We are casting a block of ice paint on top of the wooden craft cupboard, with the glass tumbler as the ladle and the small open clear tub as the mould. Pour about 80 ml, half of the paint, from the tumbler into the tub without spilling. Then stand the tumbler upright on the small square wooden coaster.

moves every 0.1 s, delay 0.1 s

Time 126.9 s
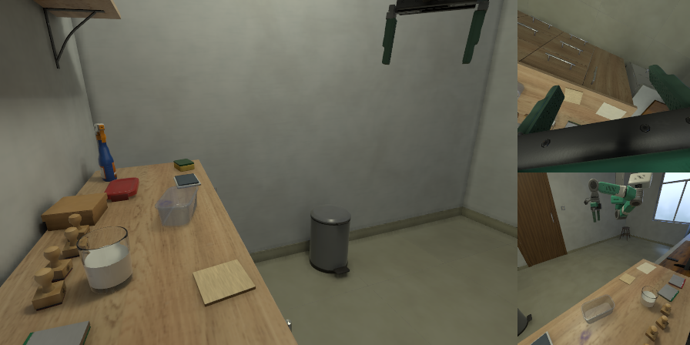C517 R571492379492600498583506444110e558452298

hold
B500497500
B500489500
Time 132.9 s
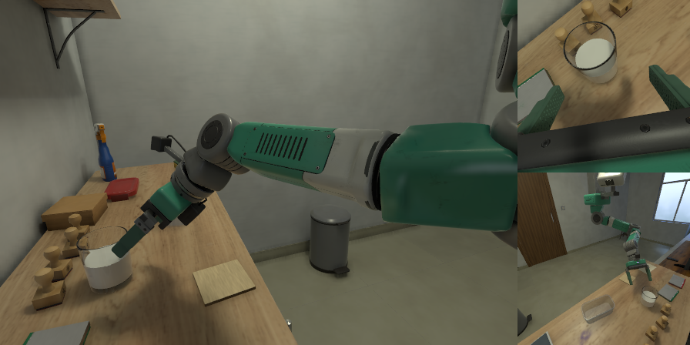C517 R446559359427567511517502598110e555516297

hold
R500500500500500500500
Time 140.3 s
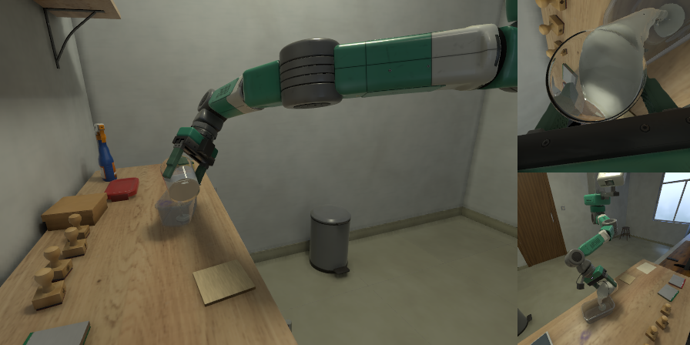C517 R450554406465573441543568560075e522496374

R499498501496500498500
R500498500497500499500
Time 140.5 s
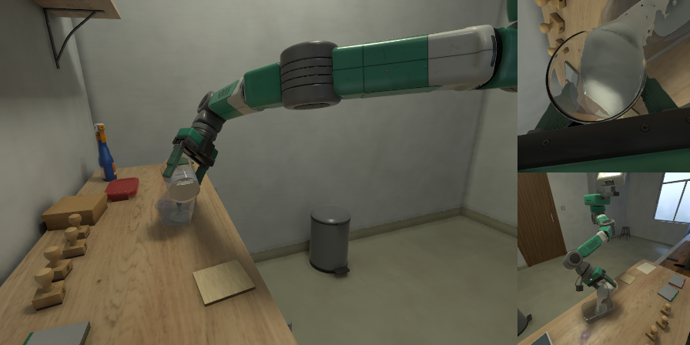C517 R450554407467571437544570556075e522496377

hold
hold
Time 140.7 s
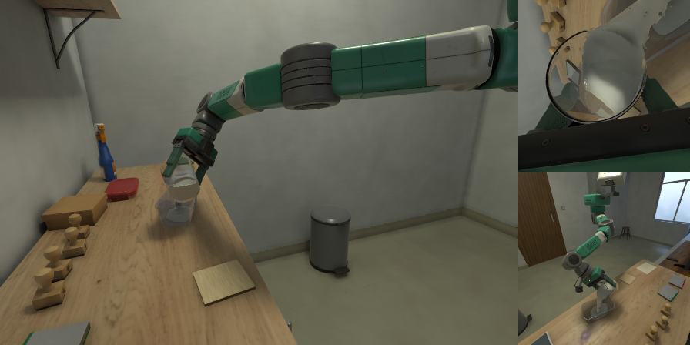C517 R450554407468570436545571554075e522497379

hold
hold
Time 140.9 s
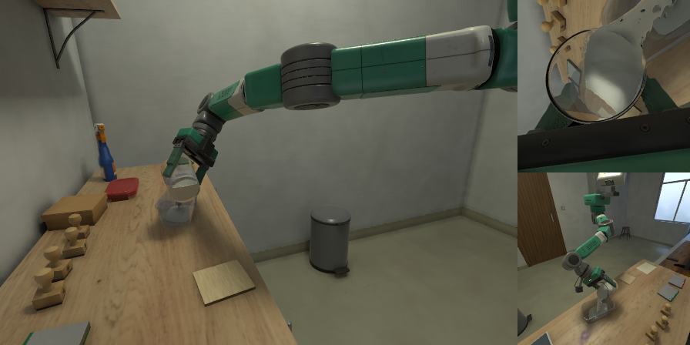C517 R450554407468569435545571554075e522497379

hold
hold
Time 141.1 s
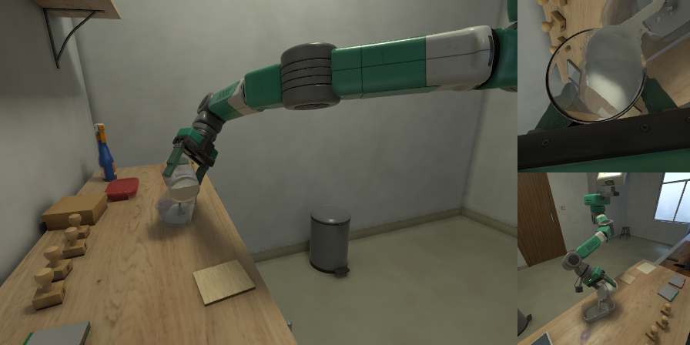C517 R450554407468569435545571554075e522497379

hold
hold
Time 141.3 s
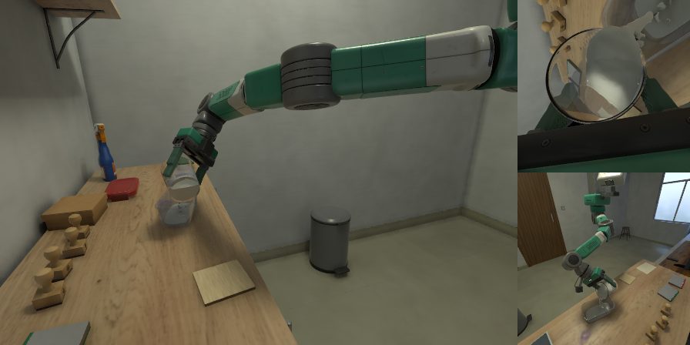C517 R450554407468569435545571554075e522497379

hold
hold
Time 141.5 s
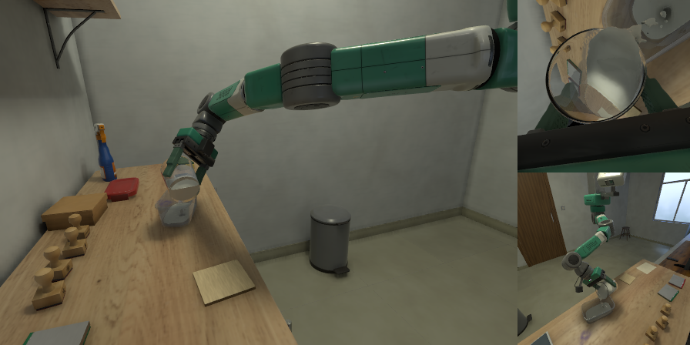C517 R450554407468569435545571554075e522497379

hold
hold
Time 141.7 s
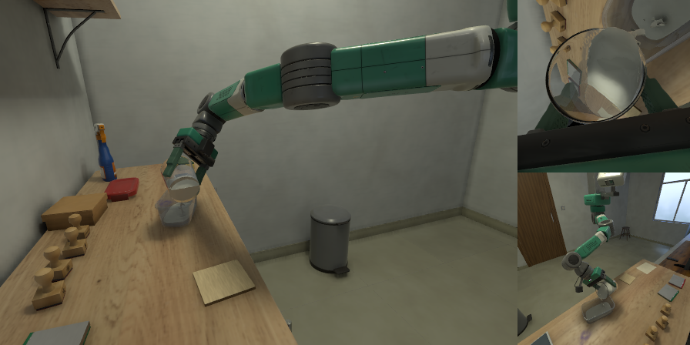C517 R450554407468569435545571554075e522497379

hold
hold
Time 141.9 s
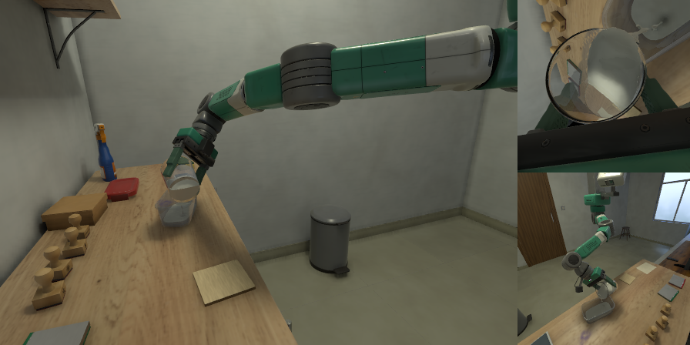C517 R450554407468569435545571554075e522497379

hold
hold
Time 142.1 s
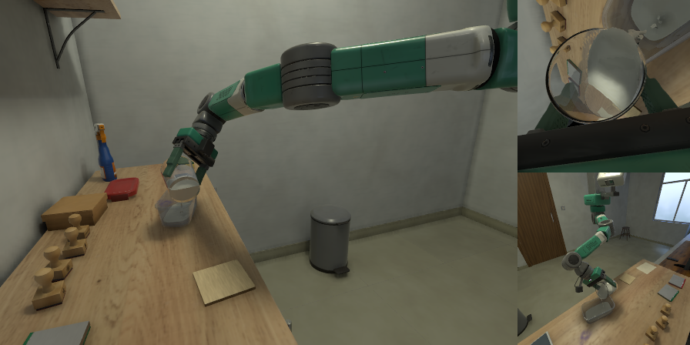C517 R450554407468569435545571554075e522497379

hold
hold
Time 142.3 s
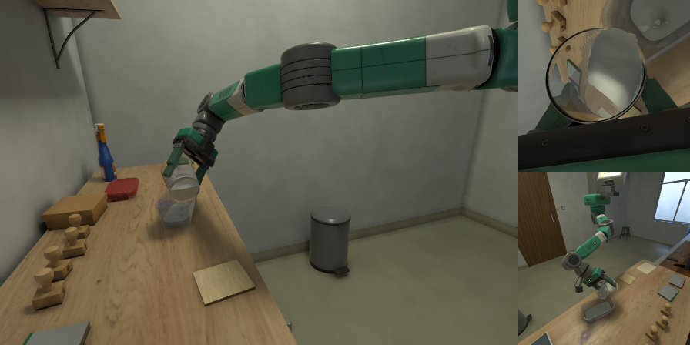C517 R450554407468569435545571554075e522497379

hold
hold
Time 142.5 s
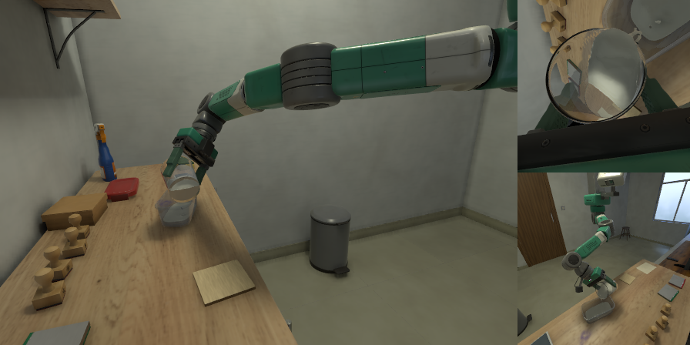C517 R450554407468569435545571554075e522497379

hold
hold
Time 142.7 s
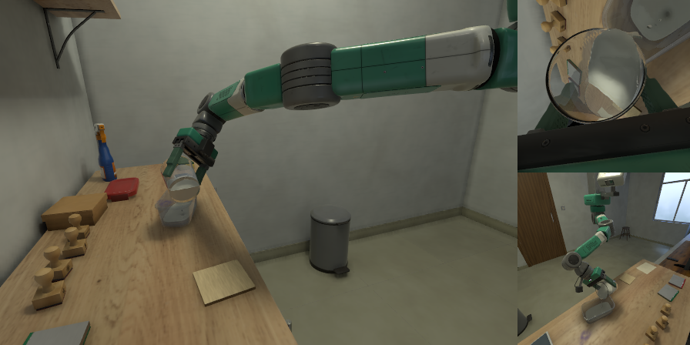C517 R450554407468569435545571554075e522497379

hold
hold
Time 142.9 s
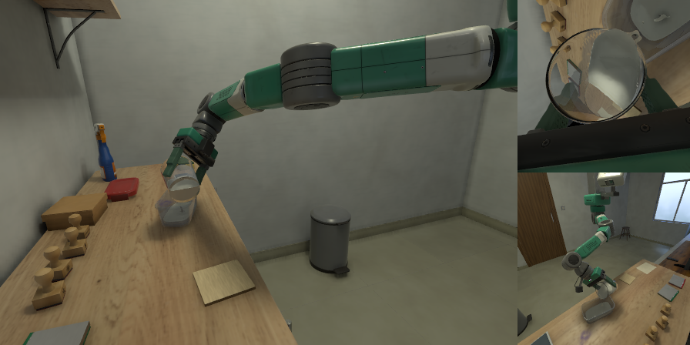C517 R450554407468569435545571554075e522497379

hold
hold
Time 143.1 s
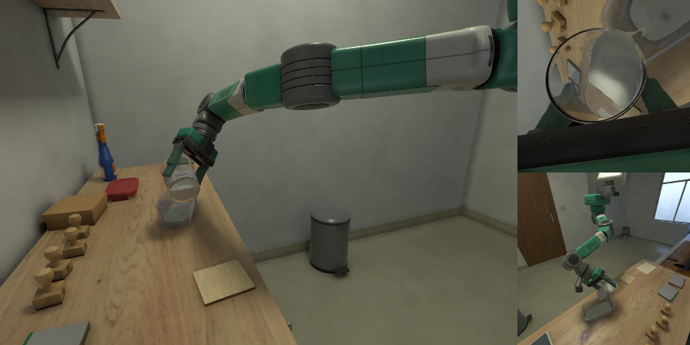C517 R450554407468569435545571554075e522497379

R500499500504500502500e498495491
R500499500509500504500
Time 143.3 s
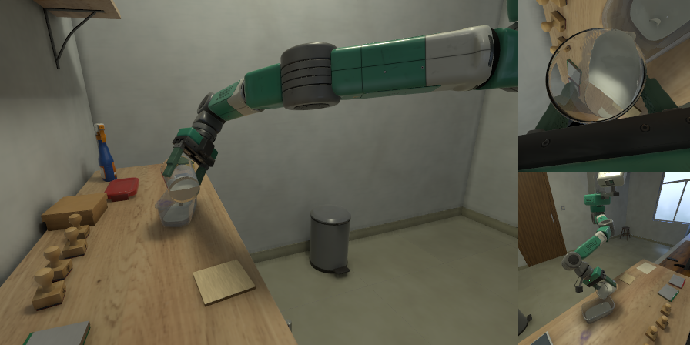C517 R450554407468569435545571554075e522497379

R499499499513500506500
R500499500516500508500
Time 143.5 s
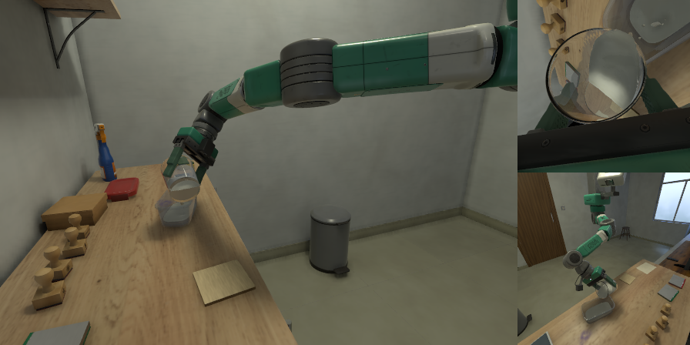C517 R450554407466571438544570557075e522495375

R500498501517500509500
R499497501517500509500e501498463
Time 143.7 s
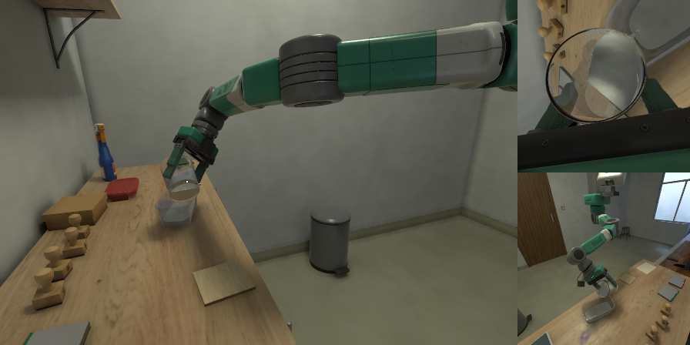C517 R450554407461577448539564566075e521495367

R499496502517500509500
R499495502517500509500
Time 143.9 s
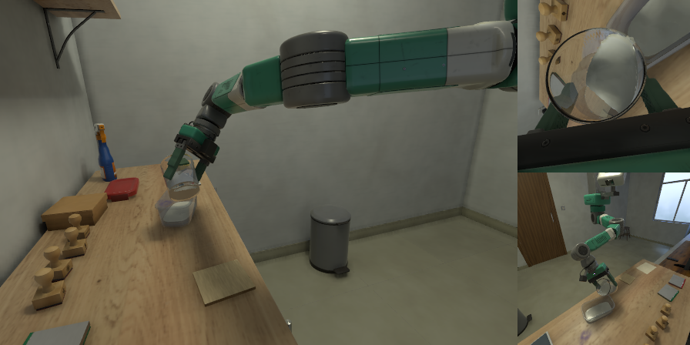C517 R450553407456580458535558574075e521495359

R498496503517500508500
R497496504518500509500
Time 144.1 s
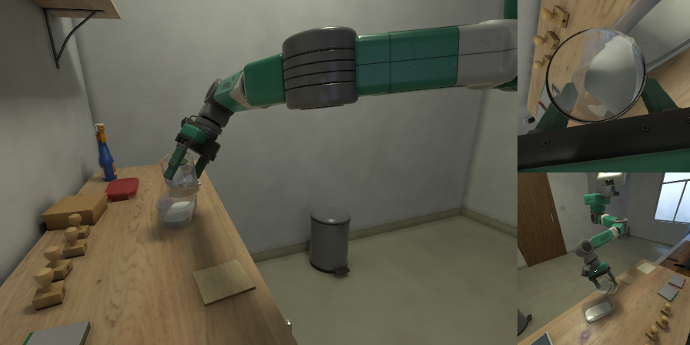C517 R450552408452581466532552579075e522495352

R497497504518500509500e507510471
R498498504518500509500e508510472
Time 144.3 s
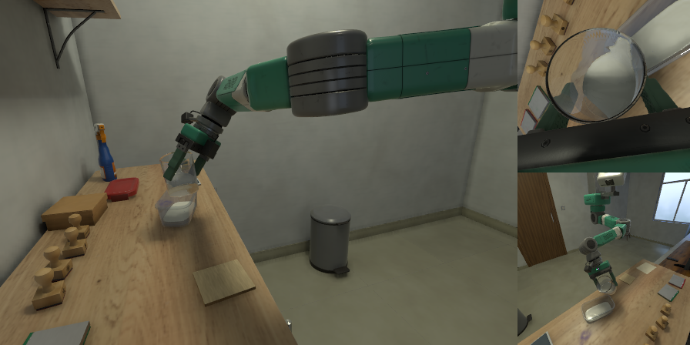C517 R449552408448582476530544585075e523497346

R498498505517501509500
R497498506517501509500
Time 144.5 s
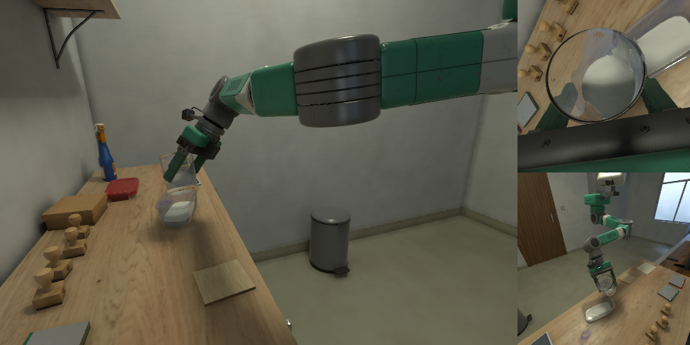C517 R449551409441580489526531591075e524499340

R497499506517500509500
R497499506517500509500
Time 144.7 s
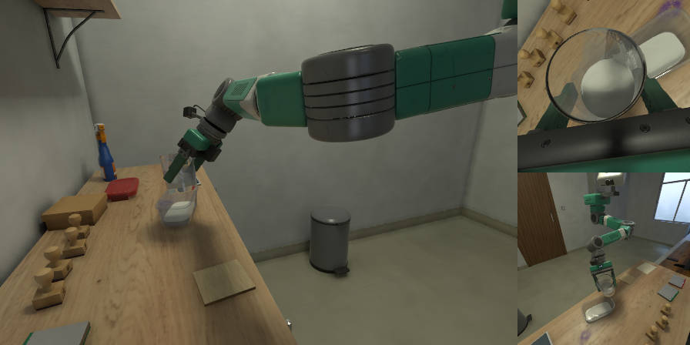C517 R448551410437578497526524594075e526503335

R497500505514500507500
R498500503510500505500e507512490
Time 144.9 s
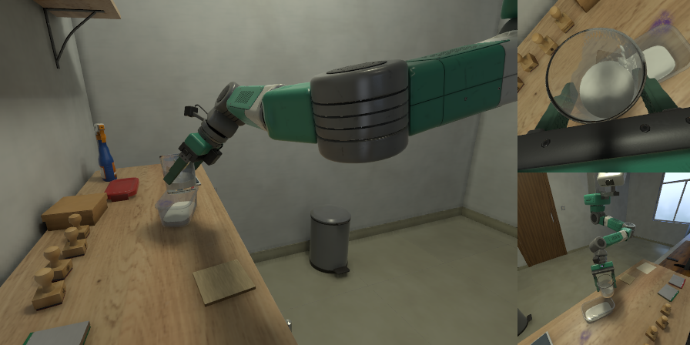C517 R448551412433574507524513596075e529508330

R498499503507500504500
R499499502505500503500
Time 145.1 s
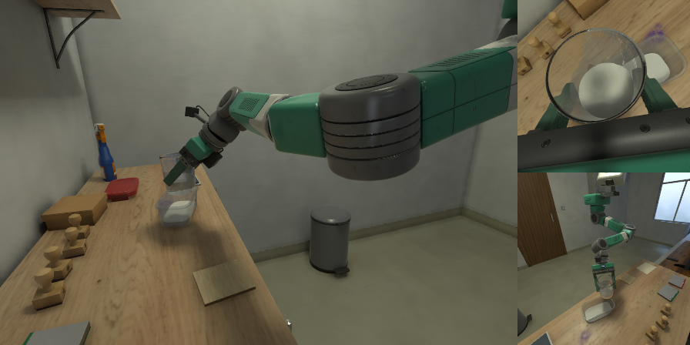C517 R447551412429570513524505597075e530511328

hold
hold
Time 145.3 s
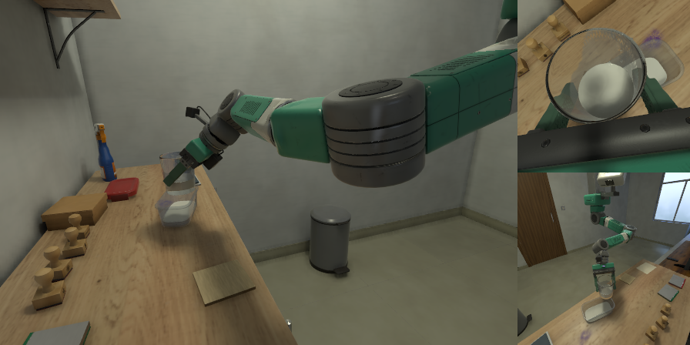C517 R447551413428567517524501597075e531512327

hold
hold
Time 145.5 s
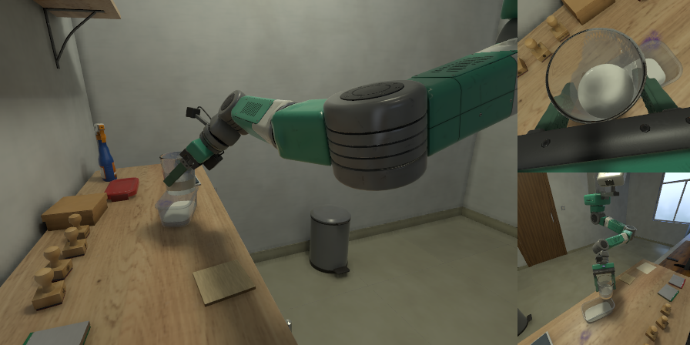C517 R447551413427566517524500597075e531512327

hold
hold
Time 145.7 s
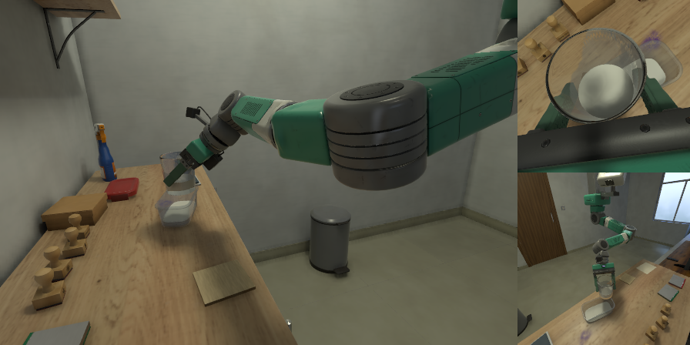C517 R447551413427567517524500597075e531512327

hold
hold
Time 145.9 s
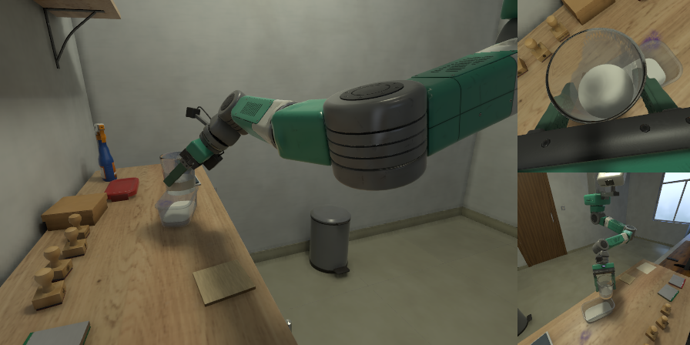C517 R447551413427567517524500597075e531512327

hold
hold
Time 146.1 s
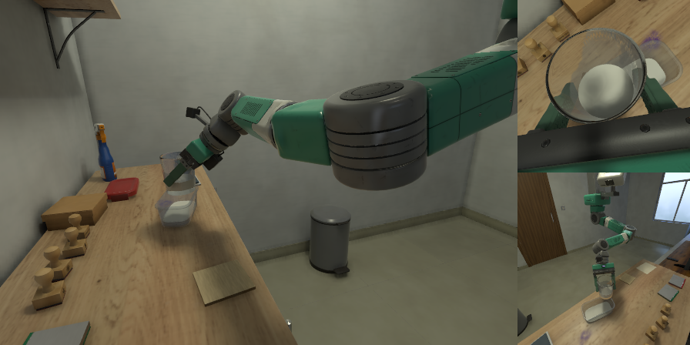C517 R447551413427567517524500597075e531512327

R502499496
R504499492
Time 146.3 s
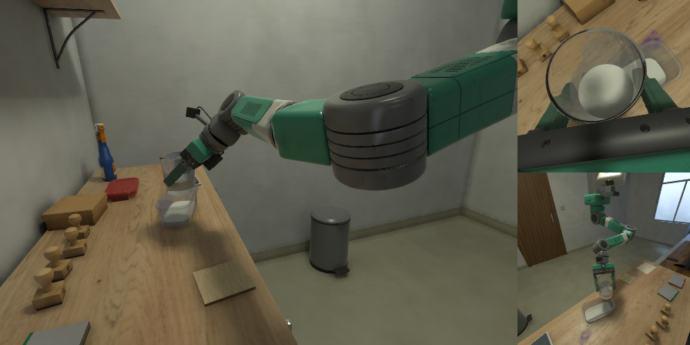C517 R447551413427567517524500597075e531512327

R508500484500499501500
R513500476e513502478
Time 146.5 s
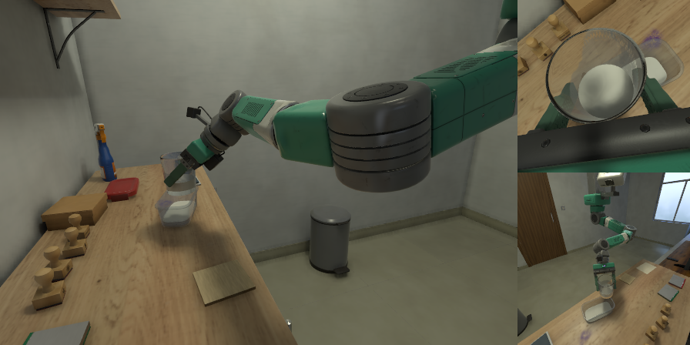C517 R448551412427566517524500597075e532513326

R518500467500498500500e518501471
R521500461500497500500e522500467
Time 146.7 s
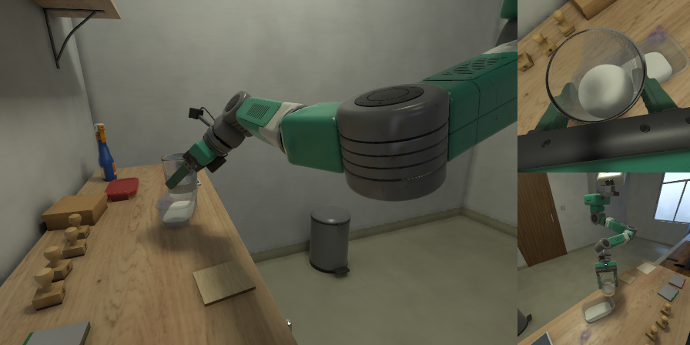C517 R450551407427566517523500597075e535514321

R523501458500497500500e527502464
R524502456500498500500e531503464
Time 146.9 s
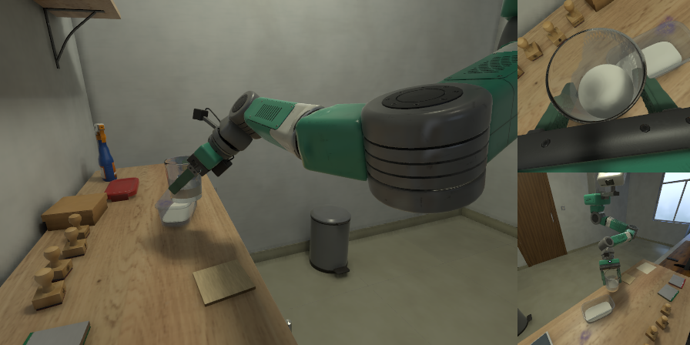C517 R454551399426566515521500598075e539514314

R524503456500498499500e533503466
R524504456500497499500e535503468
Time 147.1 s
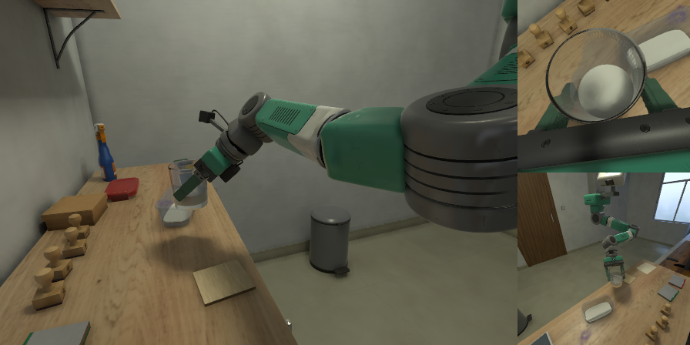C517 R460552390426566514519500598075e546515306

R524507457500497500500e538505470
R524510458500497500500e539503472
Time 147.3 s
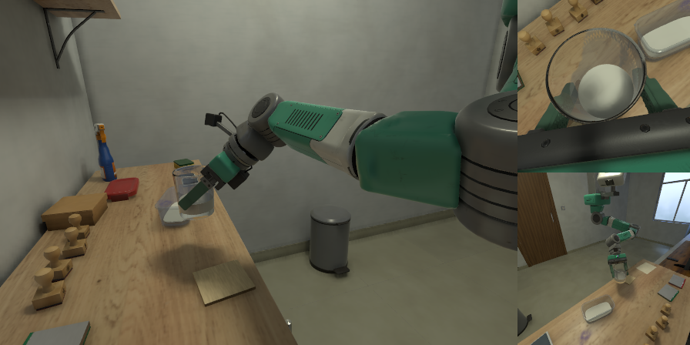C517 R465553380426566513517500598075e553515299

R523514459
R520517463500498500500
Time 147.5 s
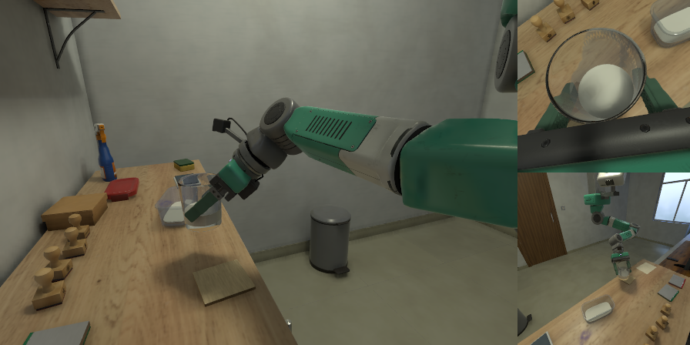C517 R470555372426566512515500599075e561516293

R516520470500498500500
R513522477e526508491
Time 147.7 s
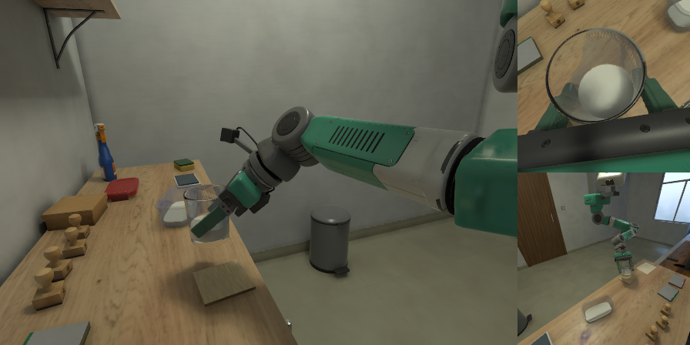C517 R474558363426566511514500599075e570518288

R508523484500499500500e519508495
R506522489
